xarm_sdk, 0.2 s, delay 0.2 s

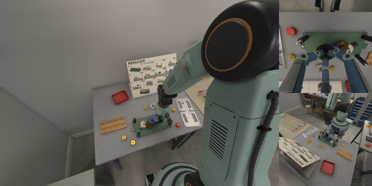R 350 15 92, 0 0 -100, 37 93 0, 15, tips 0 -14 147, 14 8 146, -14 8 147. Base. Camera 45 197 715, 65 -11 -76, -17 -99 0
arm.set_servo_cartesian([350.1, 15.2, 92.3, 179.9, -0.2, 158.1])
arm.set_gripper_position(91)
arm.move_thumb(0.0, -14.4, 146.6)
arm.move_index(13.9, 8.2, 146.2)
arm.move_middle(-14.0, 8.4, 146.7)
base.move(0.0, 0.0, 0.0)

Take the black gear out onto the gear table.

arm.set_servo_cartesian([350.2, 15.6, 100.9, 179.9, -0.3, 158.1])
arm.set_gripper_position(1)
arm.move_thumb(0.0, -4.1, 141.8)
arm.move_index(3.3, 1.4, 141.0)
arm.move_middle(-1.3, 0.9, 140.1)
base.move(-0.2, 0.0, 0.0)
